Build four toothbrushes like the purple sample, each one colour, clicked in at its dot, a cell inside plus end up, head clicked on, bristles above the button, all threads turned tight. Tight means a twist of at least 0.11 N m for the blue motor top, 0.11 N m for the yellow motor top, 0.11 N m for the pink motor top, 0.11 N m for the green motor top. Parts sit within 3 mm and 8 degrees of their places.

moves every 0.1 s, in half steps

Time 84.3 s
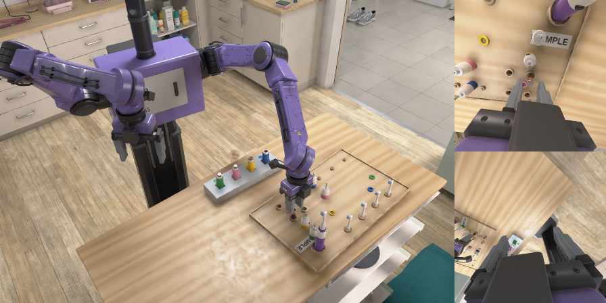C541 R438663435500600500401500513094e362608470 L543735450500600501420500440031e528639521

L499516502
L499524502
L499524502
L500518500
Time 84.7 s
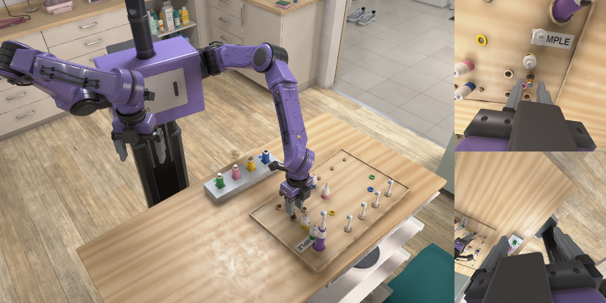C541 R438663435500600500401500513094e362608470 L543738450500600501420500440031e528640520

L500510500
hold
L500502500498500499469
hold
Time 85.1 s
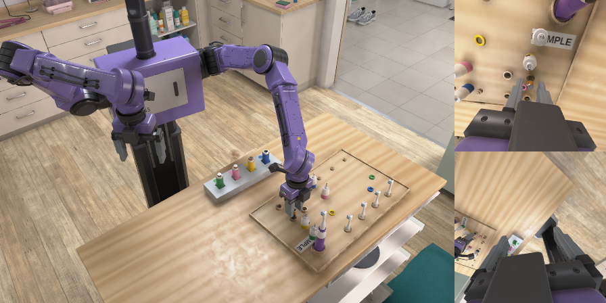C541 R438663435500600500401500513094e362608470 L543739450500600500420500440023e528641520

hold
hold
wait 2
L499480502
L497462508e508478520
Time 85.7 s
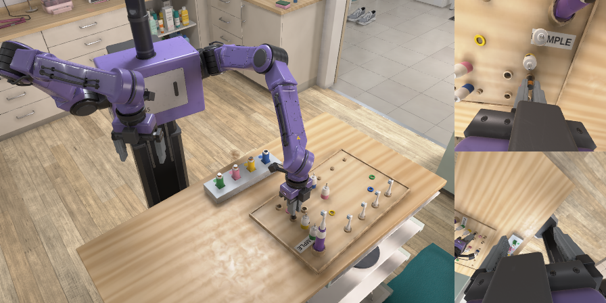C541 R438663435500600500401500513094e362608470 L543739450501600500420500440013e528641520

L492444531e512452539
L483438558e515432558
L475440592502498501500
L467446619502496501500
